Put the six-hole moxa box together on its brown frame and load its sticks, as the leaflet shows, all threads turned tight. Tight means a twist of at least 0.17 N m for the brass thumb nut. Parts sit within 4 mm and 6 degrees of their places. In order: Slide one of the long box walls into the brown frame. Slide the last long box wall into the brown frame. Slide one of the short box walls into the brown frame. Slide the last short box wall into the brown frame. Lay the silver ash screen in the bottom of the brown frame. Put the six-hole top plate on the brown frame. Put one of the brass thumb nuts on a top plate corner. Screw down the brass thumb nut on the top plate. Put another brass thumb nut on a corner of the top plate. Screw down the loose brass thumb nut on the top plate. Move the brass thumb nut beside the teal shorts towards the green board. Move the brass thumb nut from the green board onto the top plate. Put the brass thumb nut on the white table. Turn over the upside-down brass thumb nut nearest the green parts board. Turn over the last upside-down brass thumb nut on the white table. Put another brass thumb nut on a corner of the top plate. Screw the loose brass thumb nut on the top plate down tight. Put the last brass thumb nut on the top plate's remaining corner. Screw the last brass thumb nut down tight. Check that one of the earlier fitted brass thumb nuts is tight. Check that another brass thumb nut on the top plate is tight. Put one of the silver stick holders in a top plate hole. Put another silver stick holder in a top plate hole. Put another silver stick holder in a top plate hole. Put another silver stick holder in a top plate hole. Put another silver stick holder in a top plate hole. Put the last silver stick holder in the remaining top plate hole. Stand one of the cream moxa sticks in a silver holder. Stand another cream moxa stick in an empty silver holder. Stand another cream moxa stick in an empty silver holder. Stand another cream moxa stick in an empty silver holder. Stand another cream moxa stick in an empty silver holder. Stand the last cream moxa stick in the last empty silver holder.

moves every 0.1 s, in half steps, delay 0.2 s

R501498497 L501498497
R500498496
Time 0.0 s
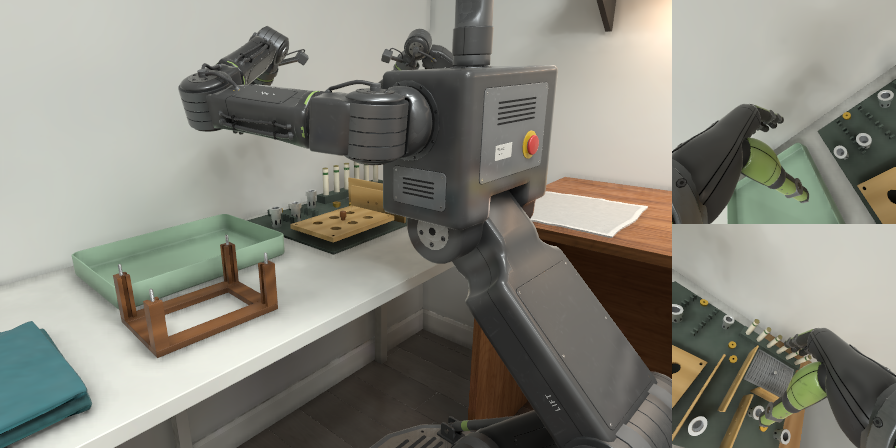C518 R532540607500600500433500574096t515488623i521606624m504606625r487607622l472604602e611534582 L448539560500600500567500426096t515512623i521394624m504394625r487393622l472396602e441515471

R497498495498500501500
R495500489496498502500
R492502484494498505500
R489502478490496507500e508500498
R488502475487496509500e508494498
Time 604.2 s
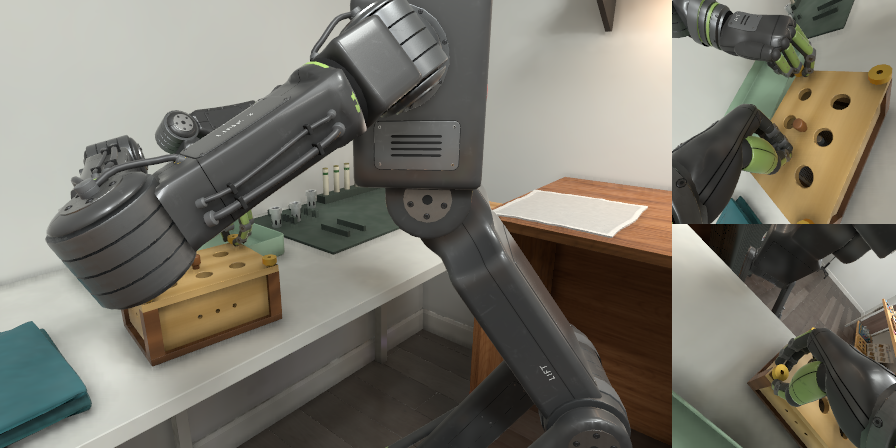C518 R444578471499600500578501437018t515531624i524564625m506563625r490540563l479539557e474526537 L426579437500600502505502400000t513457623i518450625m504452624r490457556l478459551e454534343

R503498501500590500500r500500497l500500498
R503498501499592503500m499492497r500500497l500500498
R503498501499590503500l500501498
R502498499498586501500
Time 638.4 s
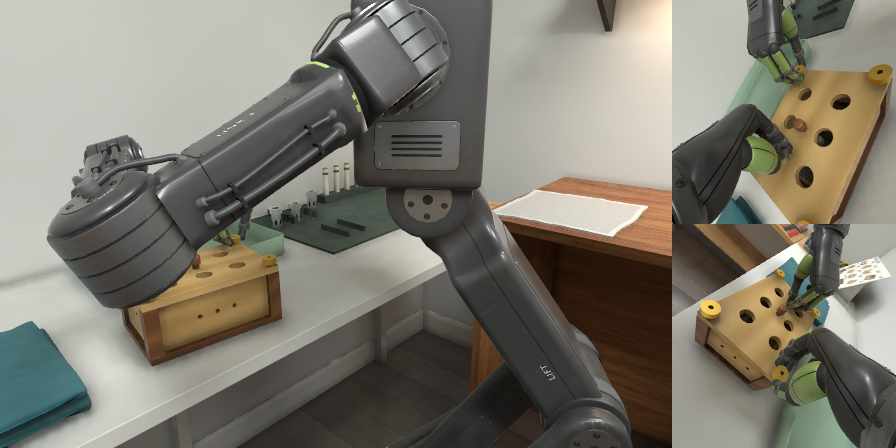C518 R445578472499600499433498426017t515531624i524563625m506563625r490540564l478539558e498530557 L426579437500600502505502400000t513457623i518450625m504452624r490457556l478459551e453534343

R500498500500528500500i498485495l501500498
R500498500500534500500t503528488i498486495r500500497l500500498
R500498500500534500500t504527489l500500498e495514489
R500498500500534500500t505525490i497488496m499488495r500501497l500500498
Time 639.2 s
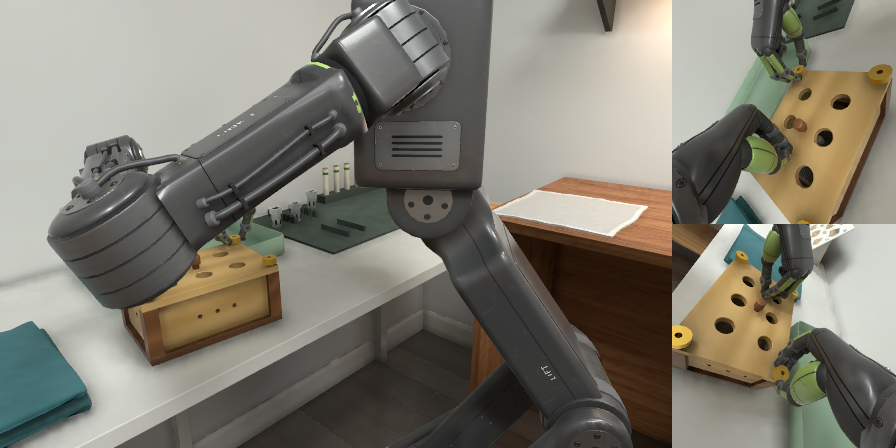C518 R445578471499600498408499460015t510532623i524561625m507564625r490541558l479540552e498536554 L426579437500600502505502400000t513457623i518450625m504452624r490457556l478459551e453534343

R499498503502520499500t511519493i498493497m499490495
Rt512519494m499490496r500501499
Rt511520493i497490496m499493497
R503496496500500500500t510524491i497487496m499492497r500501499
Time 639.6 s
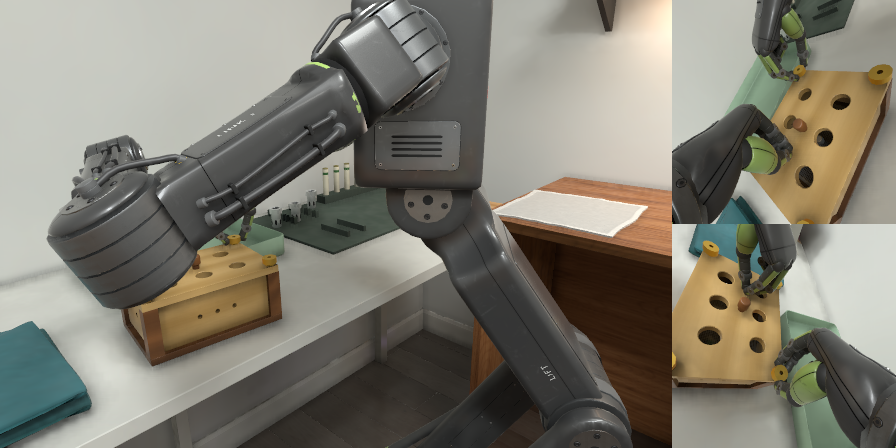C518 R445578472499600499402499478015t511532623i524563625m506561624r490542557l478542551e496540550 L426579437500600502505502400000t513457623i518450625m504452624r490457556l478459551e453534343

Rt511525490i497486495
Rt508520493i498489496m500494497
Rt503507498i499496499m500498499
Rt500499500i500501500m500501500
Rt501496500i500503500m500503500
R501498497t501495500i500505500m500505500
Rt503493500i500506500m501507501r500498504l500499504
Ri500503500m501506501r500499504l500499503
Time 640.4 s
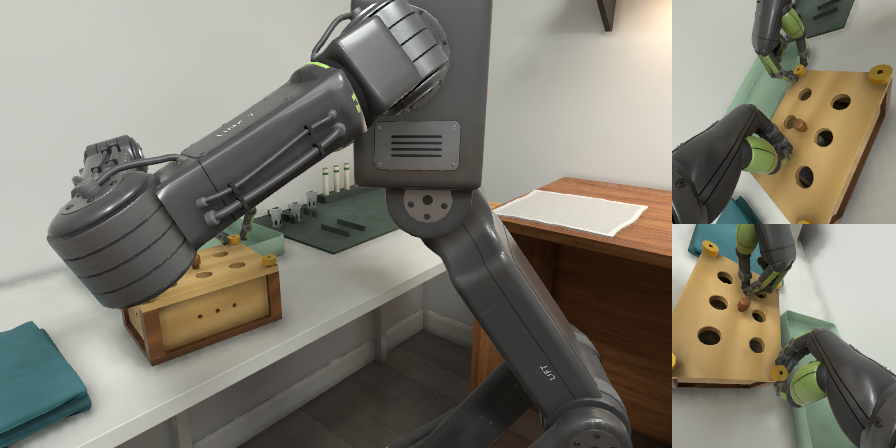C518 R445578472499600499402499478019t511530624i524565625m505563624r490543556l478542551e496540550 L426579437500600502505502400000t513457623i518450625m504452624r490457556l478459551e453534343

Rt502497501m501503501r500498507l501498506
R503500501500494500500l500499503
R503498501500466500500t501500500r500499504l500500503
R501498502500436500500t501501500r500500502l500500502e514454538
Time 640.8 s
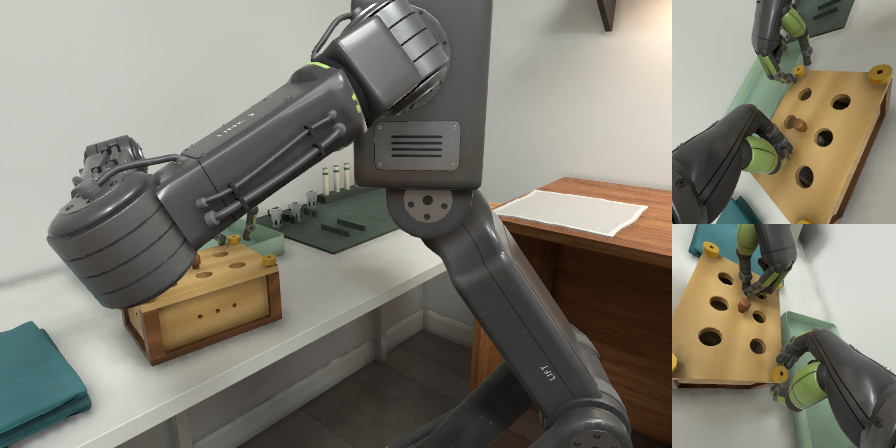C518 R445578472499600499402499478032t514523624i524570625m506570625r490541561l478540555e496540550 L426579437500600502505502400000t513457623i518450625m504452624r490457556l478459551e453534343

R501498502500420500500r500500502l501499502
R501496502500422500500l501500501
R500494500498452501500r500500501l501500501
Rl500500501
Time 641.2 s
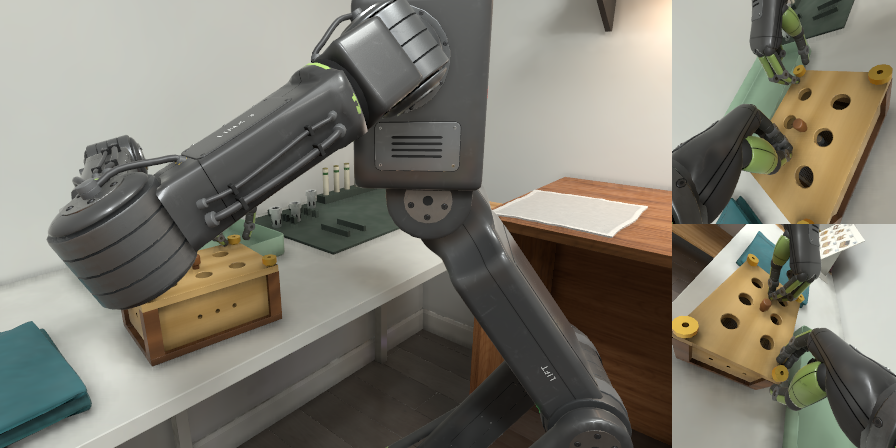C518 R445578472499600499419499442031t515524624i524570625m506570625r490540565l478539559e498533556 L426579437500600502505502400000t513457623i518450625m504452624r490457556l478459551e453534343

hold
hold
R500500500
R500502500499500498500t500505500i500495500m500496500
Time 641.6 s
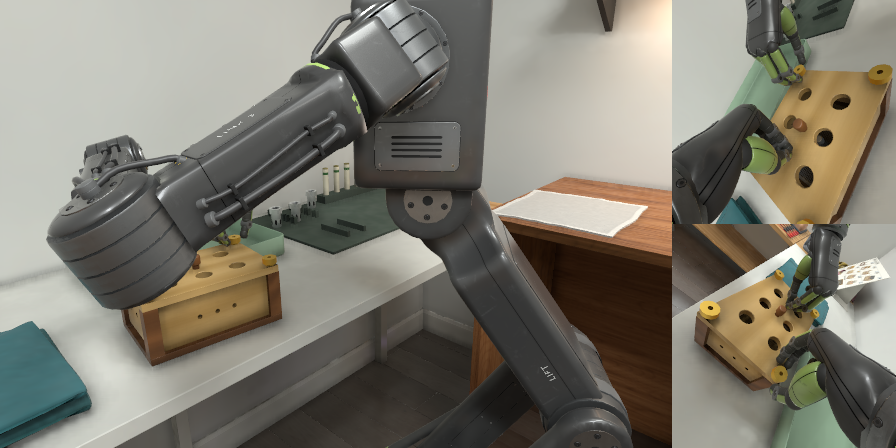C518 R445577472499600499433498426031t515524624i524570625m506570625r490540566l478539560e498529557 L426579437500600502505502400000t513457623i518450625m504452624r490457556l478459551e453534343

R502502499i500490500
Rt500505500i500496500m500496500
Rt500504500i500496500m500496500
Rt500499500i500501500m500496500
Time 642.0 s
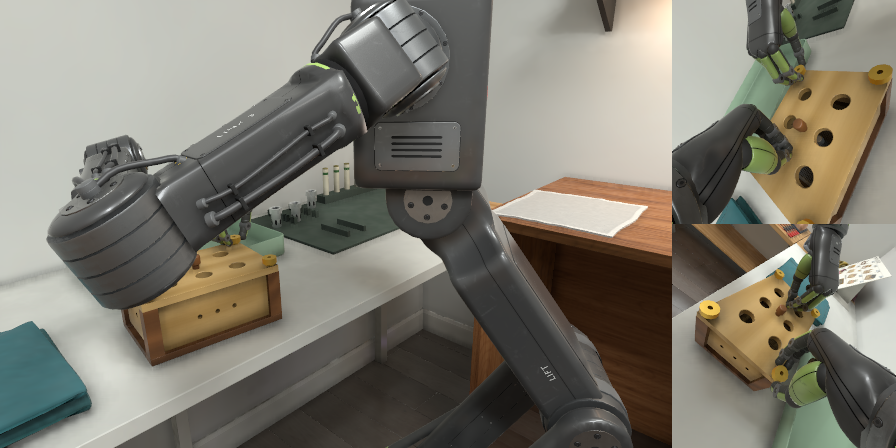C518 R445578472499600498433498426022t515528624i524564625m506566625r490540566l478539560e498529557 L426579437500600502505502400000t513457623i518450625m504452624r490457556l478459551e453534343

Rt500501500i500499500m500501500
Rt501513496i499494498m500496498r500500499l501500499
Rt503524492i498488496m499490495r500500497l501500497
hold
R500498500501508502500i498489496m499490496r500500497l501500497
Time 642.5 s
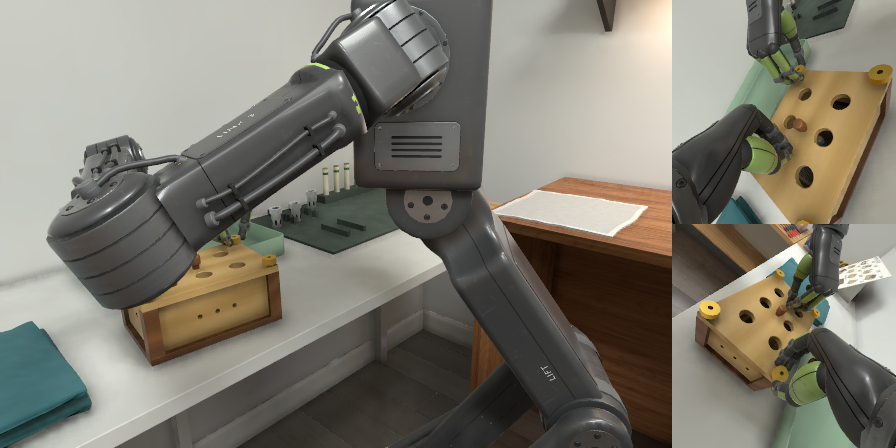C518 R445578472499600498433498426019t515530624i524563625m506564625r490540565l479539559e498529557 L426579437500600502505502400000t513457623i518450625m504452624r490457556l478459551e453534343

R500498500501518502500t502522492i498488496r500500497l501500497
R502498499500526500500
R502498499500532500500t502523491r500500497l500500498
R500498500500536500500i498488496m500490496l500500498
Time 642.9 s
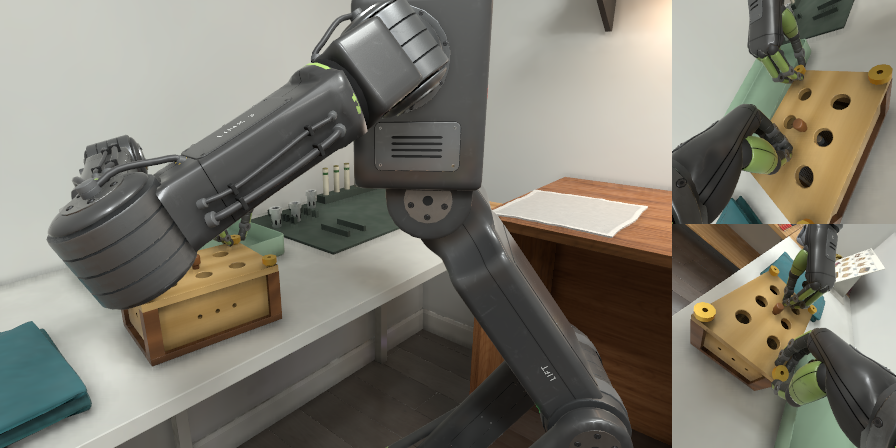C518 R445578472499600498427498432016t514531624i524563625m505562624r490540561l479539555e498530557 L426579437500600502505502400000t513457623i518450625m504452624r490457556l478459551e453534343

R500498500500536500500t505524491i498488496r500501497l500500498
R498496501500536500500t507525490i497487495m500488495l500501498
R498496501501536502500t508528488i497486495m500486494
R498498501501536502500t510528488r499501499l500501499
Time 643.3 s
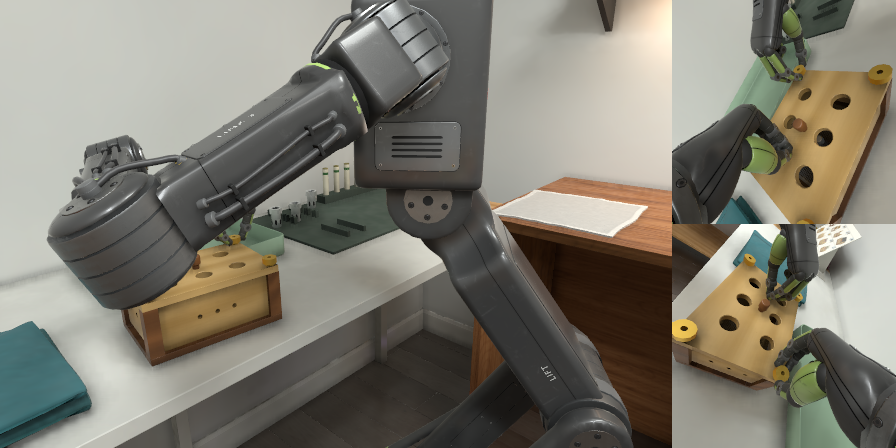C518 R445578471499600498411498454015t511532623i524561625m506563624r490540558l479539553e498535555 L426579437499600502505502400000t513457623i518450625m504452624r490457556l478459551e453534343

R499498503502534499500t511528489i497487495l500501499
R499496503502522499500t513527490i497489496r500501499
Rt513525491m499487495r500502499l500501499
Rt514524491i497489496m499489495
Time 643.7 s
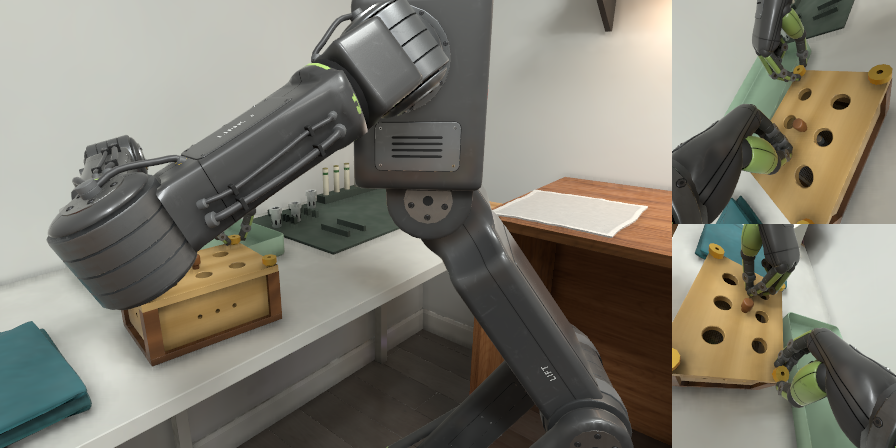C518 R445578471499600498403499477015t508532623i524560624m506563624r490541557l478541551e496540550 L426579437499600502505502400000t513457623i517450625m504452624r490457556l478459551e453534343

Rt512522492i498489496m500494497
Rt512524491i498487495m500494497
Rt512529488i497484494m500491496
R503498496t512530487
Rt513530487
Ri497483494
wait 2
R503496496t507516495i498491497m500495498
R503494496t500499500i499500500m500499500
Rt500498500i500502500m500502500
Rt501496500i500504500m500504500
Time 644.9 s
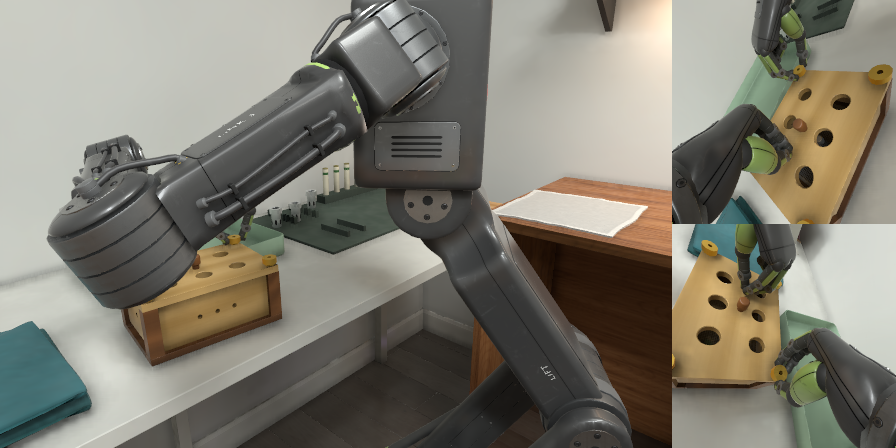C518 R445578472499600499402499478014t511532623i524563625m506560624r490543556l478542551e496540550 L425579437500600502505502400000t513457623i518450625m504452624r490457556l478459551e453534343

Rt502492500i500508500m500508500r500499502l500499501
Rt504492500m500510500r500498504l501498505
Rt503495501i500503500m500506501r500499503l500499504
R500496500t502499501r500499506l501498504e496492502 L503508496
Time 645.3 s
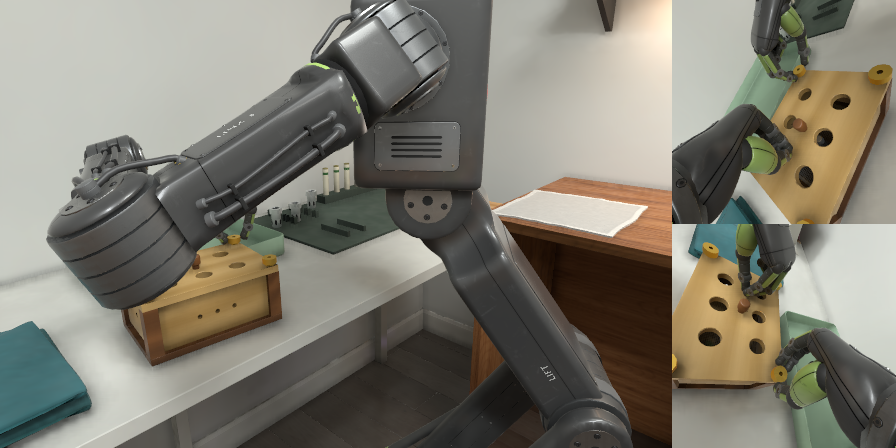C518 R445577472499600498402499478025t511527624i524568625m506565624r490543556l478541551e496540550 L426579437500600502505502400000t513457623i518450625m504452624r490457556l478459551e453534343

R502480499l500499504e490486503 L503492496t504485493i503508496m501503497r500501502l500501501
R500466496t501506500i500495500m501496500r500499506l501499505 L503476496t503506500i505493500m501489501r501503504l501502503
R500470482500496500500t501506500m501495500r500500503 L502462495t501521502i503482501m501478502r500502508l501502507
R501484466500492500500t501506500i500495500m500495500 L501462488501496502500t500522502i502482501m501481502r500501507
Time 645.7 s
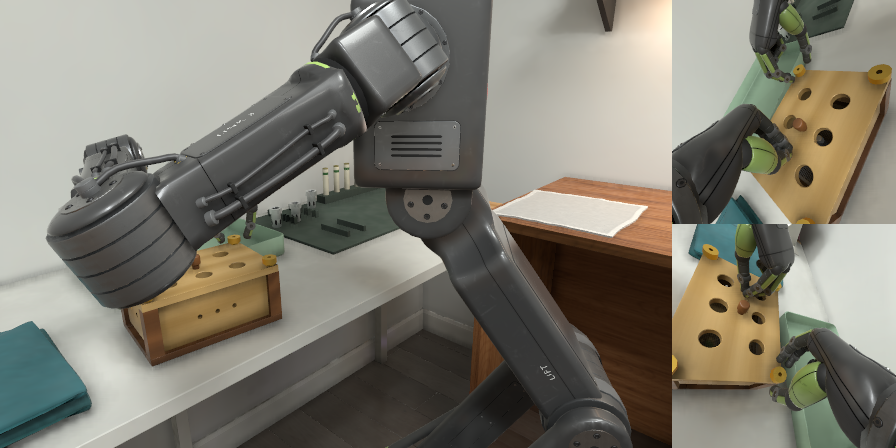C518 R445576471499600498402499478034t514522625i524571625m506571625r490541563l479539557e495539550 L426578437500600501505501400000t513457623i519449625m505452624r490458557l478459551e453534343

R499494461500492500500t500505500i500495500m500495500 L500476478500490500500t500515501i502486500m501487501
R498498459500492500500t500504500i500495500m500495500 L500490469500486500500r500500502l500500502
R499500458500492500500t500504500i500495500m500495500 L500496464500484500500
R498500459500492500500t500505500i500495500m500495500 L498498463500484500500r500500501
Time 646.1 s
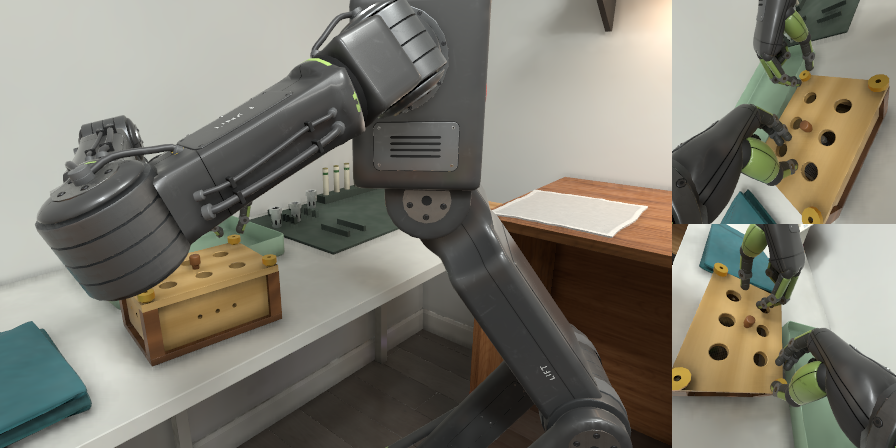C518 R444572465499600498403499474021t515529625i524565625m506565625r490540566l479539560e489538546 L425572434499600501509501400030t515476624i523431626m506431625r490460565l479461558e454531340

R498498459500492500500t500505500i500495500m500495500 L498496463500484500500
R499498461500492500500t500505500i500495500m500495500 L498498463500484500500
R499500462501492502500t500505500i500494500m500495500 L498498465500484500500
R499504467499494503500t500505500i500494500m500495500e483500475 L498498465498484501500
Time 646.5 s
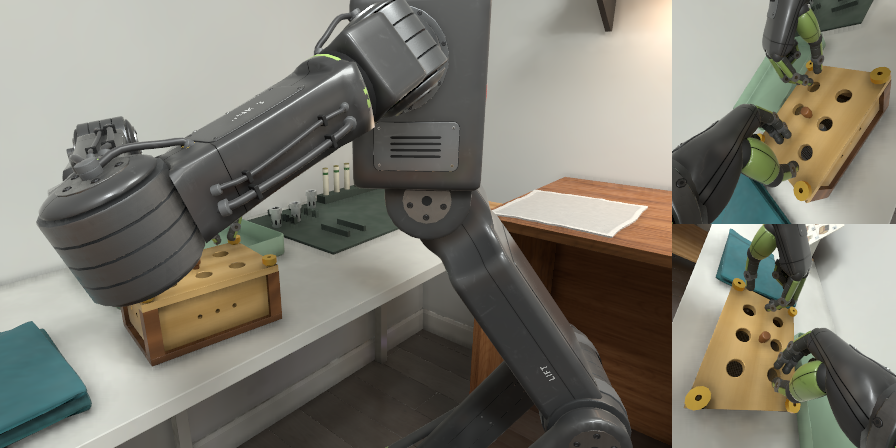C518 R443572456500600498405499468009t515535625i524558626m506559625r490540566l479539560e484540538 L424572426499600501521502402034t515478624i524429625m506429626r490460566l478461559e459528333

R500510478498496501500t500505500i500495500m500495500 L500498464498484501500
R500518491t500505499i499497499m500498499l500500499 L499498467500486500500
R502522499t501513495i498492497m499494497r500500498l500501498 L498504474500488500500
R503518501t502523490i497489495m499490494r500500497l501500497 L500510482500492500500
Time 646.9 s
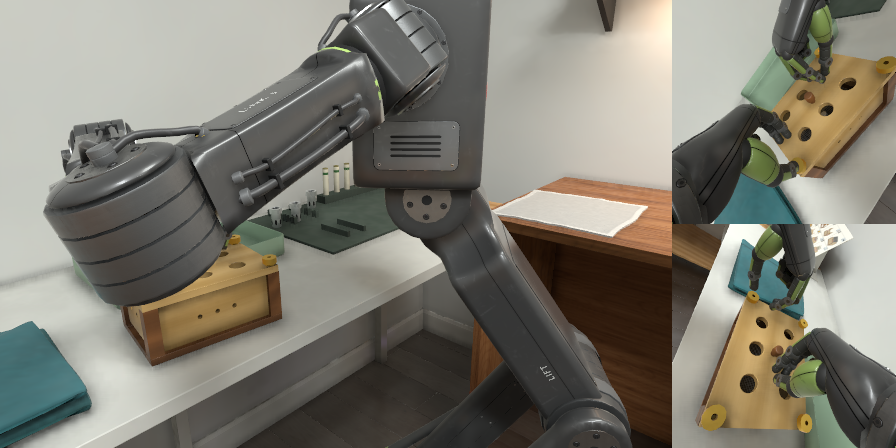C518 R443573449499600498407499464000t515541625i524552626m506553625r490540566l479539560e480541533 L424572418499600501533501405034t515478624i524429625m506429626r490460566l478461559e465525327

R504516503t502514494i498492497m499493497r500500497l501501497 L503516492
R501512502t501504499i499497499m500498500r500500497 L502520499
R501508502t500501499i499498499m500499500r500500497l500500498 L501520502
R502512504i500499500r500500497l500500498 L501518502
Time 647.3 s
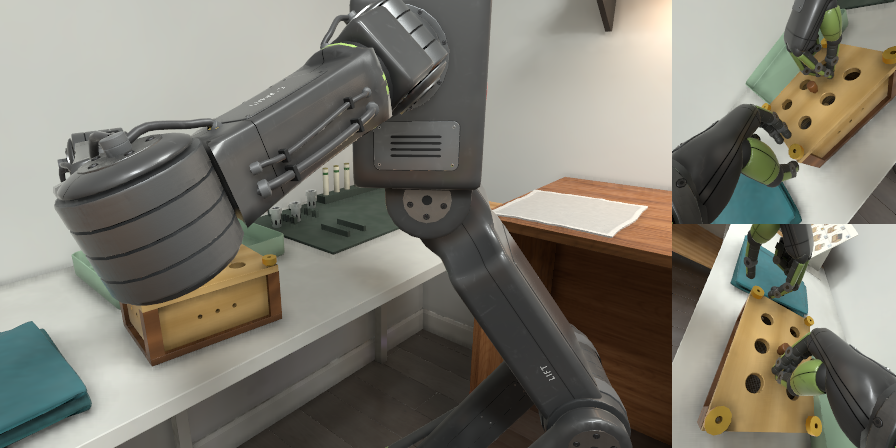C518 R443578448500600498407499464000t515545623i524550625m506551624r490540563l479539557e482543533 L423574413499600501538502408034t515478624i524429625m506429626r490460566l478461559e468524324

Rt502512495i498495498m499495497r500501498l500501498 L503510501
Rt503523490i497490495m499490494 L503502501
R504512503t504527487i496488494m499488493r500501498l500501498
Rr500501498
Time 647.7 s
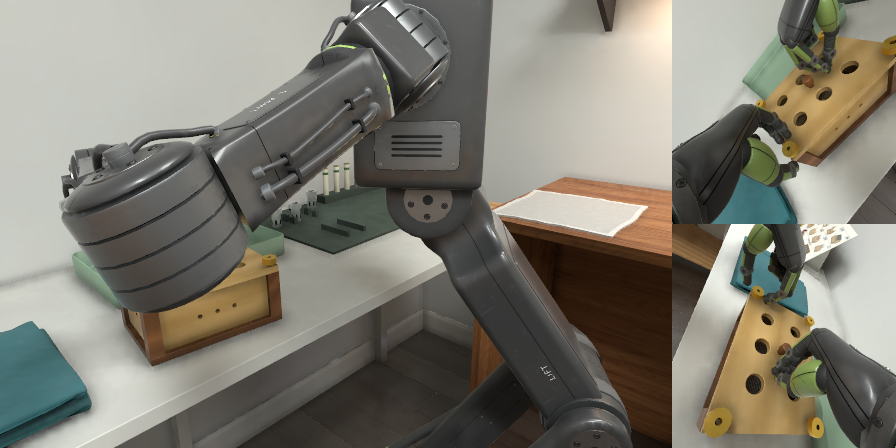C518 R443578448499600498407498464000t515543623i524549625m506551624r490541560l479540554e482543533 L423578413499600501538501408034t515478624i524429625m506429626r490460566l478461559e468525324

Rt504524488m499489494r500501498l500501498
Rr499501498
L502496504
Rl500500499 L504496505
